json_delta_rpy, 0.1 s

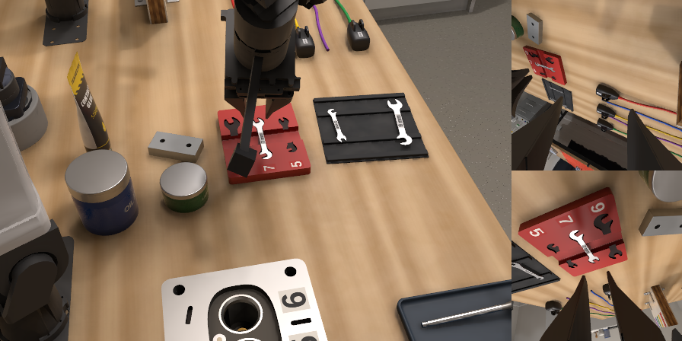R 322 -107 847, 3 55 -84, -98 16 7, 24. L 215 151 932, 36 -42 -84, 20 91 -37, 75. Camera 242 -621 1284, 10 69 -72, 98 -17 -3

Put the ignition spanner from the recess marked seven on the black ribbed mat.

{"right": {"position": {"x": 1.6, "y": 1.4, "z": -0.9}, "rotation": {"roll": 0.4, "pitch": -0.7, "yaw": 1.0}}}
